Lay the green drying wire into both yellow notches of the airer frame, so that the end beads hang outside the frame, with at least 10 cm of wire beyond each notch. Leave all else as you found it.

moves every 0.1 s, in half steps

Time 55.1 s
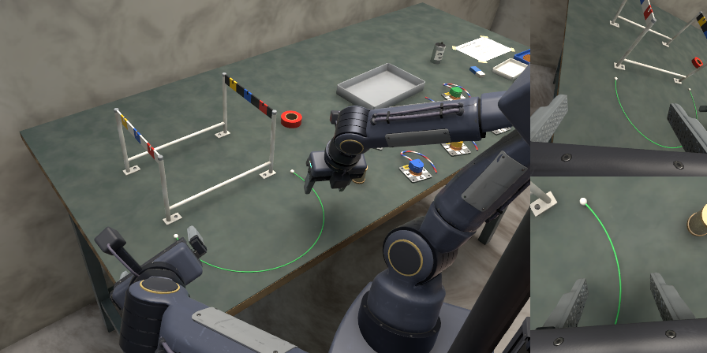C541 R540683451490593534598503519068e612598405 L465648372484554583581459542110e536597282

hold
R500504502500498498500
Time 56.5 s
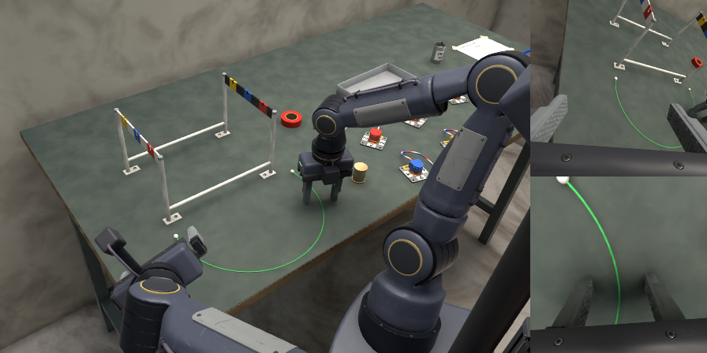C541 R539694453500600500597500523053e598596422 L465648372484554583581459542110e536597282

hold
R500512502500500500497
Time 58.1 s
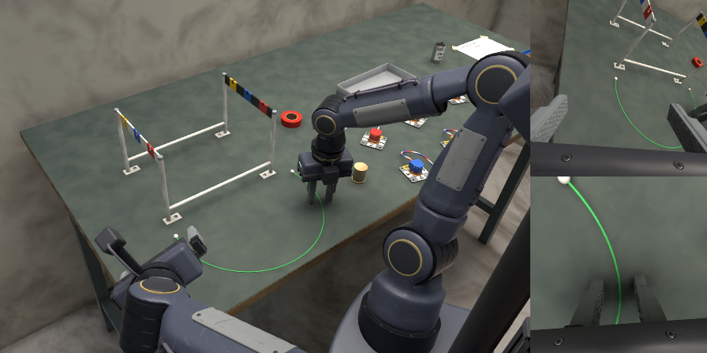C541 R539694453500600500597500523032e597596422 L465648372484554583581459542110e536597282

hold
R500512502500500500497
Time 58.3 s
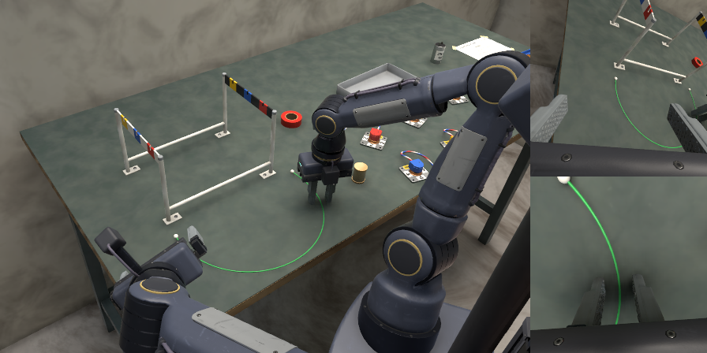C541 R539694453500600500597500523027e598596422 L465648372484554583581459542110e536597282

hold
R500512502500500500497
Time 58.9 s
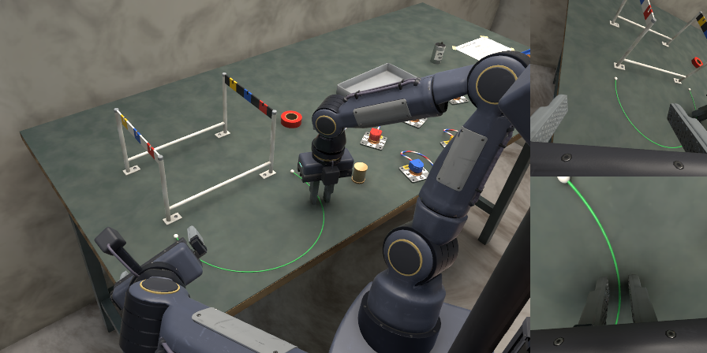C541 R539694453500600500597500523018e598596422 L465648372484554583581459542110e536597282

hold
R500512502500500500497
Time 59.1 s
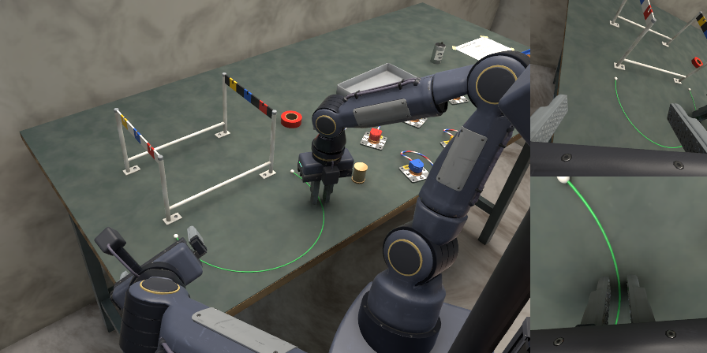C541 R539694453500600500597500523016e598596422 L465648372484554583581459542110e536597282

hold
R500512502500500500497
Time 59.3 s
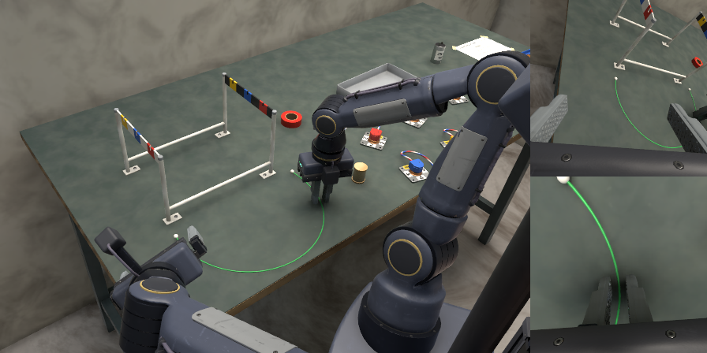C541 R539694453500600500597500523013e598596422 L465648372484554583581459542110e536597282

hold
R498512502500500500497
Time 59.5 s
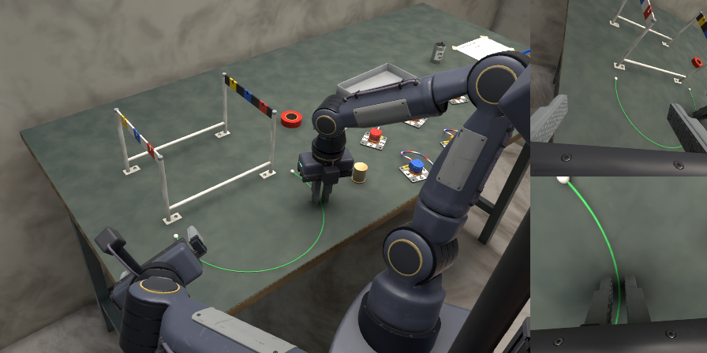C541 R539694453500600500597500523013e598596422 L465648372484554583581459542110e536597282

hold
R500512502500500500497
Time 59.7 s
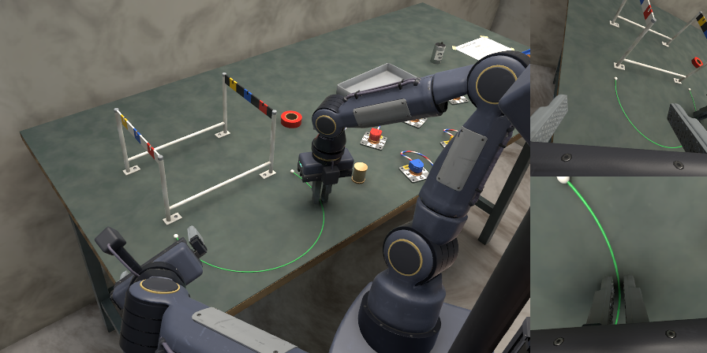C541 R539694453500600500597500523010e598596422 L465648372484554583581459542110e536597282

hold
R498512504500500500497
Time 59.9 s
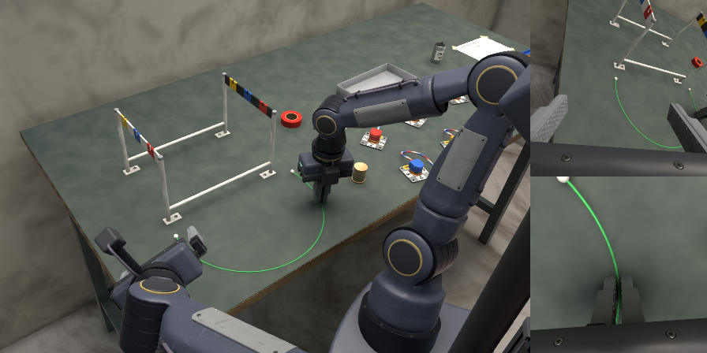C541 R539694452500600500597500523005e598596422 L465648372484554583581459542110e536597282

hold
R498512504
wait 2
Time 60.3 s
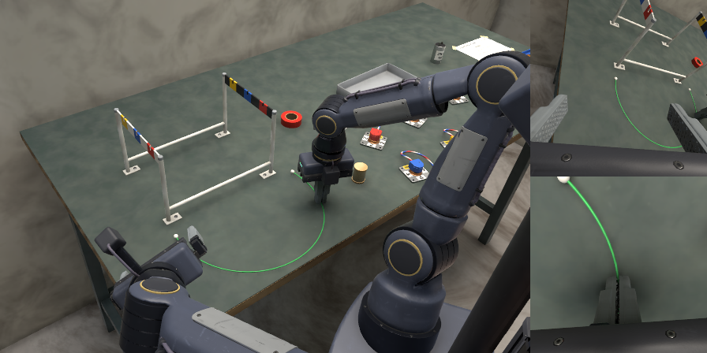C541 R539694452500600500597500523001e598596422 L465648372484554583581459542110e536597282

R498490504
R496464502500502502500
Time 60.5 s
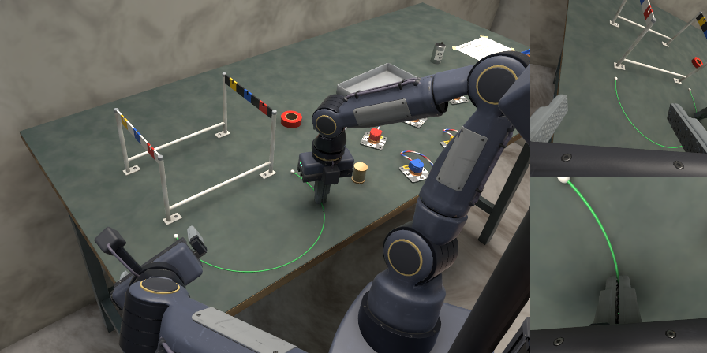C541 R539694453500600500597500523001e598596421 L465648372484554583581459542110e536597282

R484428496501510506500
R473404489505520511500
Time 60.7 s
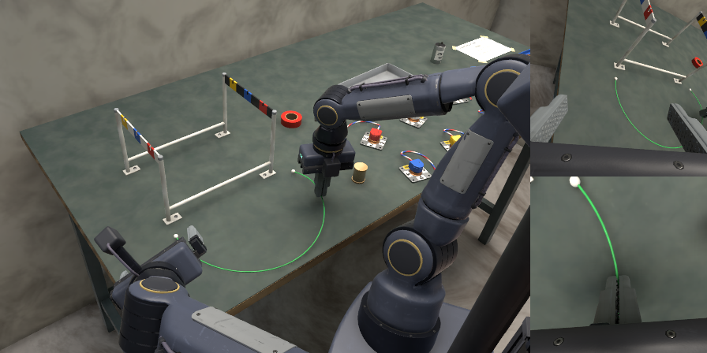C541 R538686452498600500598502520001e601596418 L465648372484554583581459542110e536597282

R462388482508528517500
R453384475510536521500
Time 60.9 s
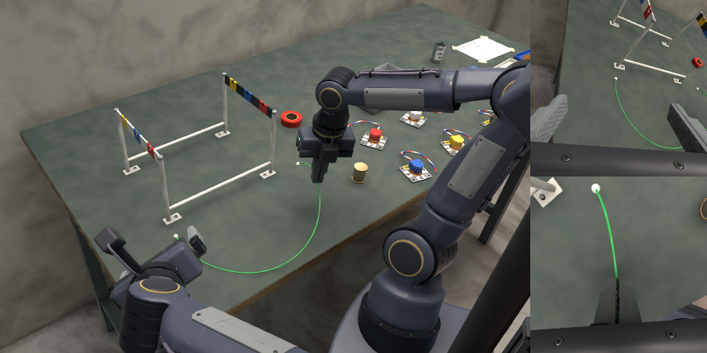C541 R534674450492600504599507510001e606597414 L465648372484554583581459542110e536597282

R443388471509540523500
R431392468507540525500
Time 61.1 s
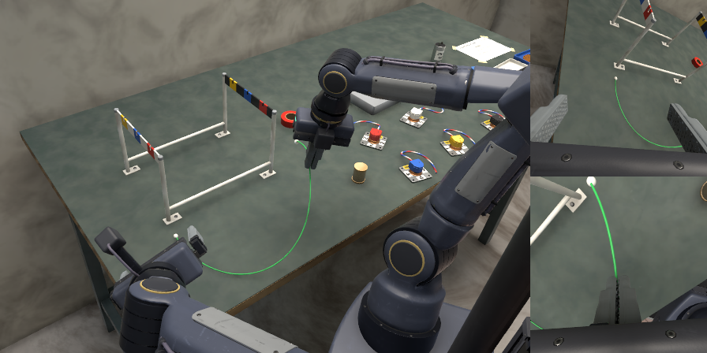C541 R528661447485598510599516496001e608598412 L465648372484554583581459542110e536597282

R415406466505540525500
R400420462503540525500
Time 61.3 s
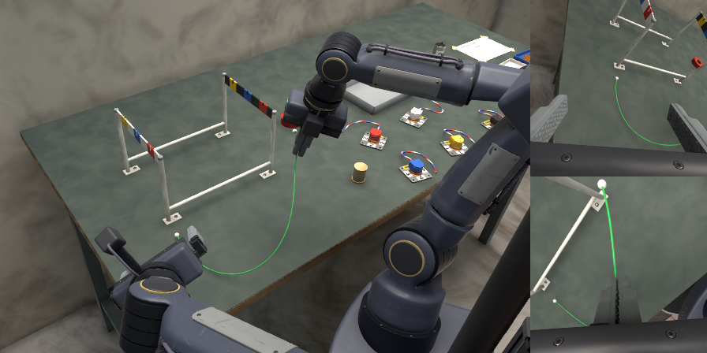C541 R520650443478596515595525482001e607597413 L465648372484554583581459542110e536597282

R386440459499538524500
R380456458497534524500
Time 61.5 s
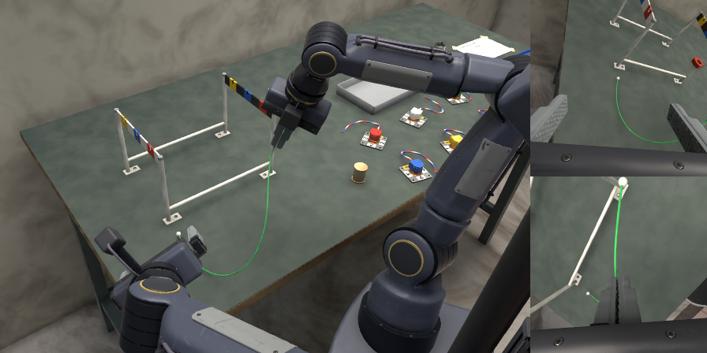C541 R508643438472594519589533469001e601596419 L465648372484554583581459542110e536597282

R374470458498532522500
R374478458496530522500
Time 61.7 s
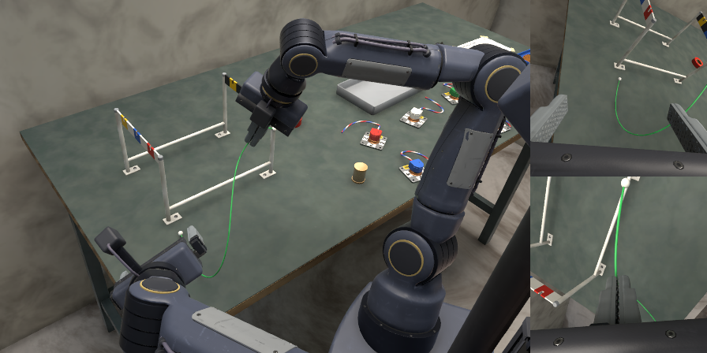C541 R495639434467592522582539458001e591597429 L465648372484554583581459542110e536597282

R368480457496530522500
R370482459496530522500
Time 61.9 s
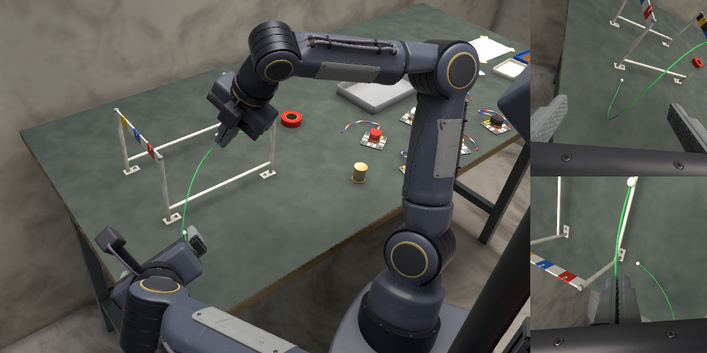C541 R481636429463590524574544449001e575601440 L465648372484554583581459543110e536597282

R369486467496530522500
R373488484498530522500
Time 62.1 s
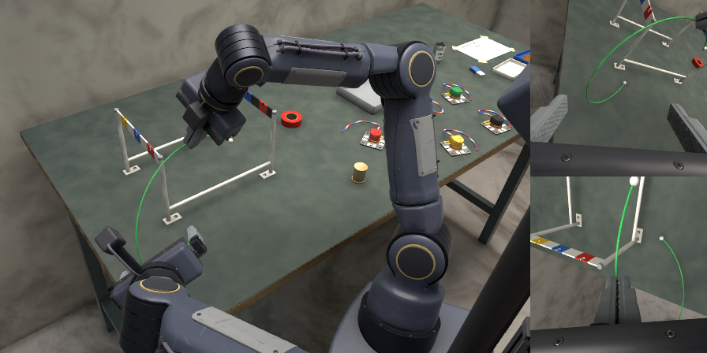C541 R468634425459587527564548440001e560604441 L465648372484554583581459542110e536597281

R385496521498528518500
R399504557498524514500
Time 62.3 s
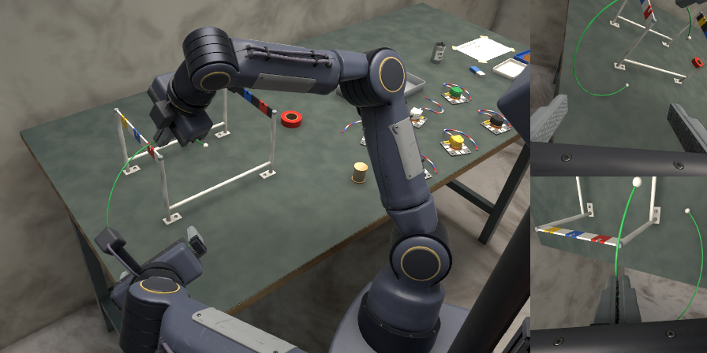C541 R455633425457585530554551433001e548607439 L465648372484554583581459542110e536597281

R418512585501520512500
R435516597503516508500e459530509
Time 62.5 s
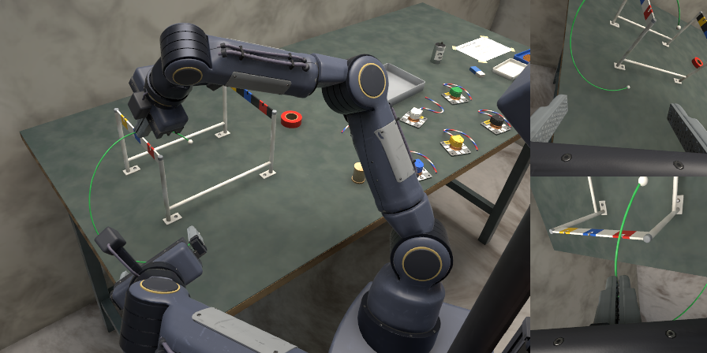C541 R446634433456583533547553429001e542610438 L465648372484554583581459542110e536597281

R450518603504512504500
R460522604504512500500
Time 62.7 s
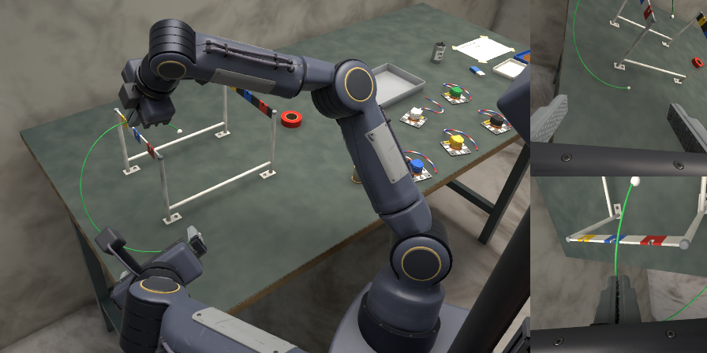C541 R442635441456583536543554428001e538614440 L465648372484554583581459542110e536597281

R476528602507512495500
R492534592510508487500
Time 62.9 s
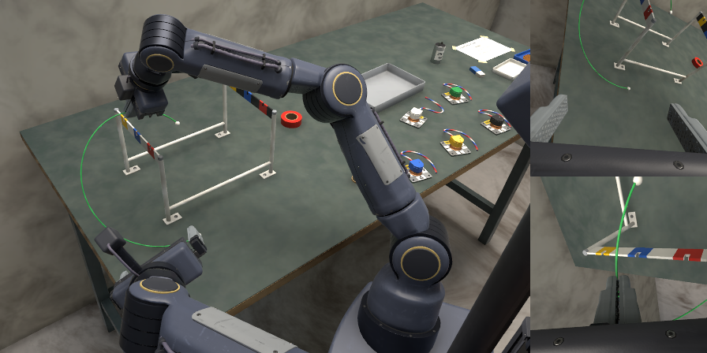C541 R438638454459582540540555427001e535616441 L465648372484554583581459542110e536597281

R503540581512506481500
R507544563514504479500
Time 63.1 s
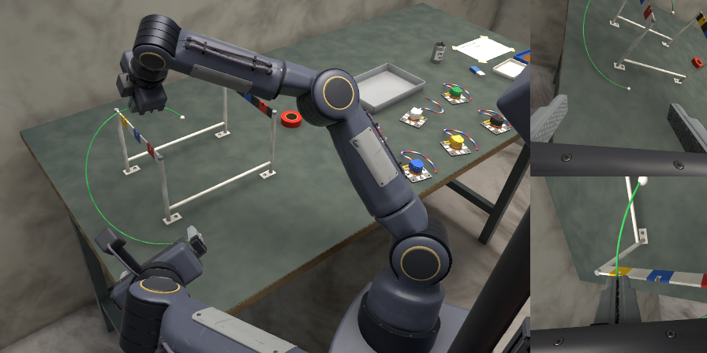C541 R438640461464583543541555428001e532619441 L465648372484554583581459542110e536597281

R505540541512502483500
R501534524507500489500
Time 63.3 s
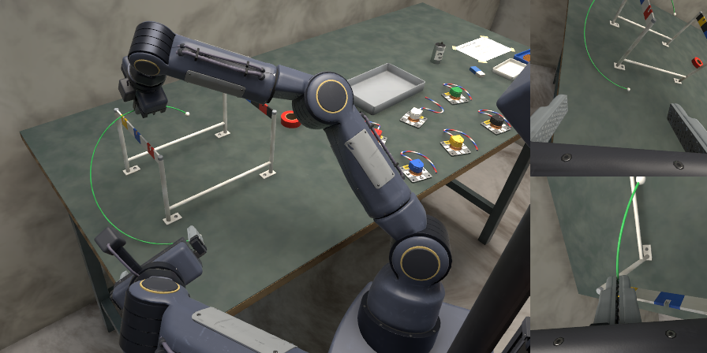C541 R439646467472583548545556430001e530621441 L465648372484554583581459542110e536597281

R501522512
hold
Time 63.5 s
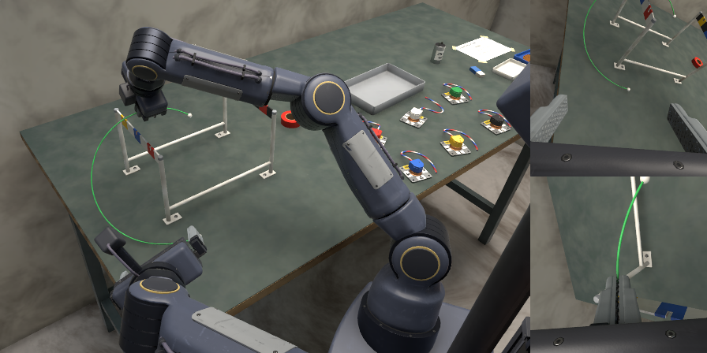C541 R439648469474583549547555431001e530621441 L465648372484554583581459542110e536597281

hold
hold
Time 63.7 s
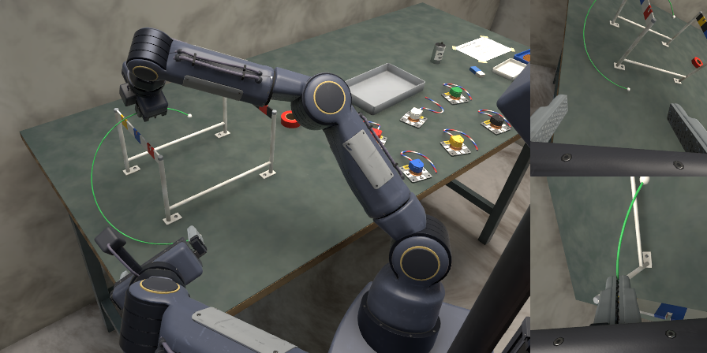C541 R439648469474583549547556431001e530621441 L465648372484554583581459542110e536597281

hold
hold
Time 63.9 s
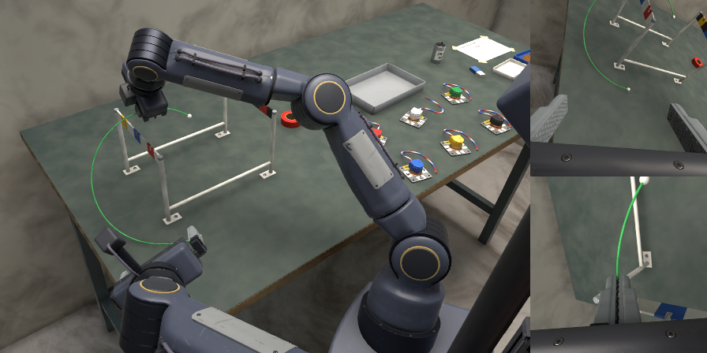C541 R439648469474583549547556431001e530621441 L465648372484554583581459542110e536597281

R498506504
hold
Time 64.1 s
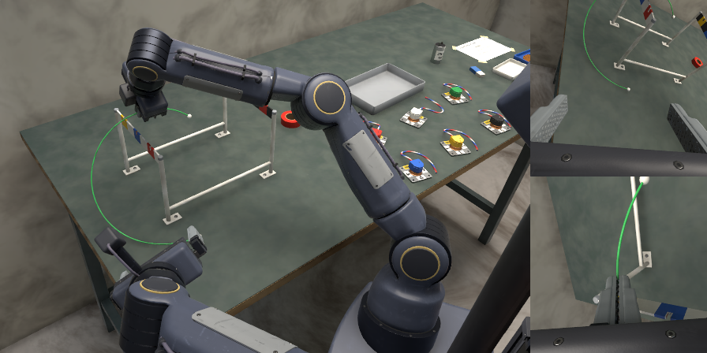C541 R439648469474583549547556431001e530621441 L465648372484554583581459542110e536597281

R498506504
R498506504
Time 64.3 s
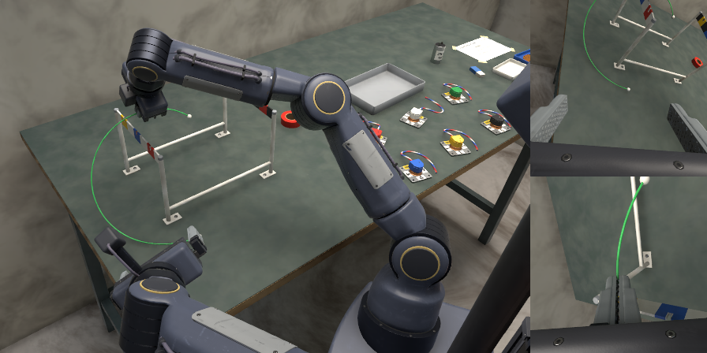C541 R439648469474583549547556431001e530621442 L465648372484554583581459542110e536597281

hold
hold
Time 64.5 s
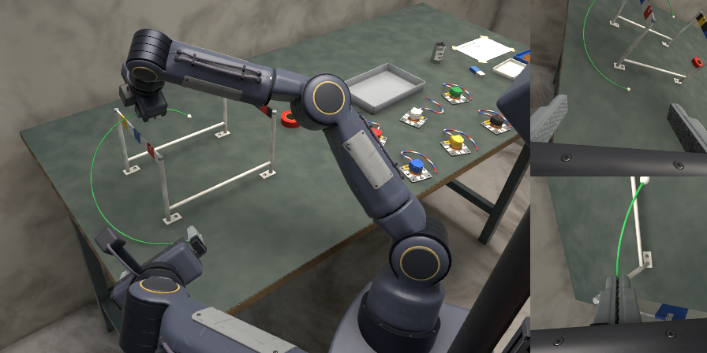C541 R439648469474583549547556431001e530621442 L465648372484554583581459542110e536597281

hold
R498504504
R493506507
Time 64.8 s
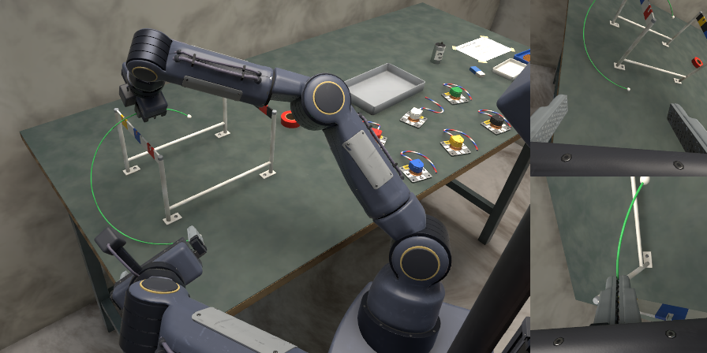C541 R439648469474583549547556431001e529621442 L465648372484554583581459542110e536597281

R489508511
R486516515
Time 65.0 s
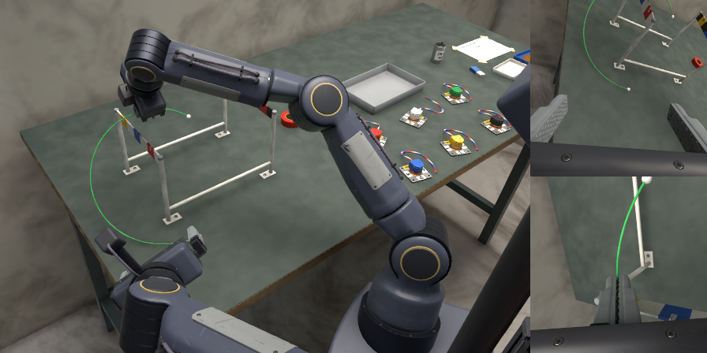C541 R438649470474583549547555431001e528622441 L465648372484554583581459542110e536597281

R488524517
R498522516502496500500
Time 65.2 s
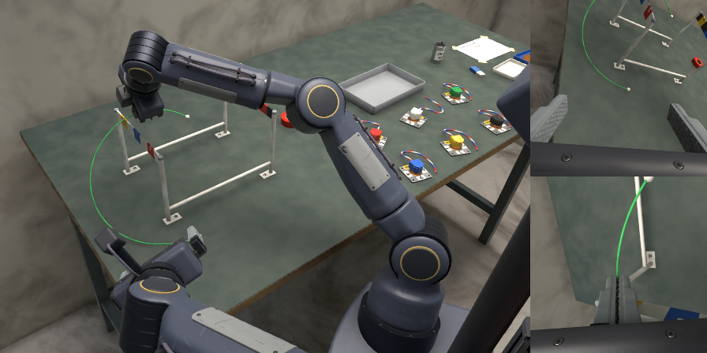C541 R437651471474583549547556431001e527623442 L465648372484554583581459542110e536597281

R507514511502492500500e518498522
R511508507500488500500
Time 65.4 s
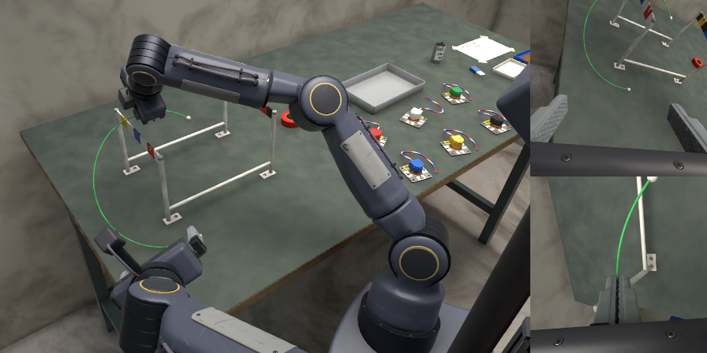C541 R438652472472583549548556433001e529623444 L465648372484554583581459542110e536597281

R511508507498488498500
hold
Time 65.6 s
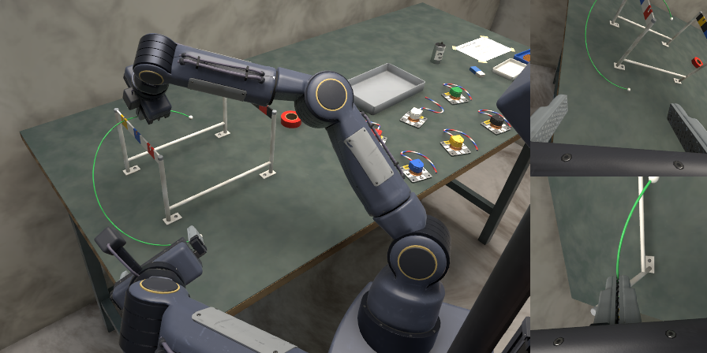C541 R439652473470583547552556435001e532623446 L465648372484554583581459542110e536597281

R502504502500498500500
hold
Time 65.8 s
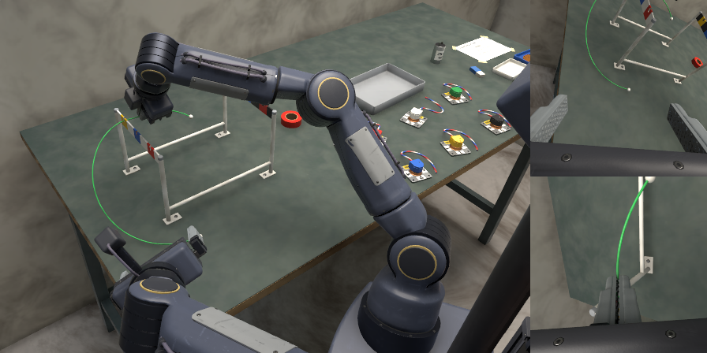C541 R439652473470583547552556436001e533622446 L465648372484554583581459542110e536597281

hold
hold
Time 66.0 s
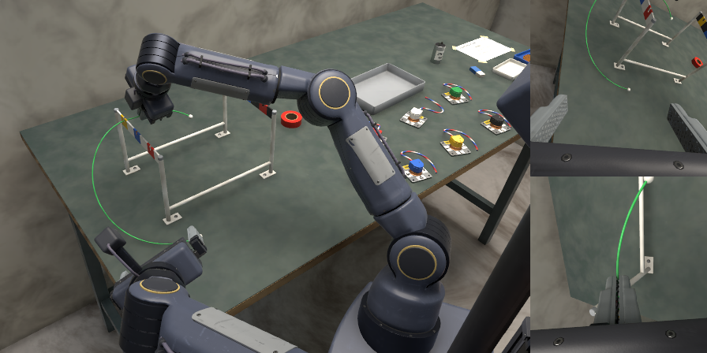C541 R439652473470583547552556436001e533622447 L465648372484554583581459542110e536597281

hold
R514498516502500496500
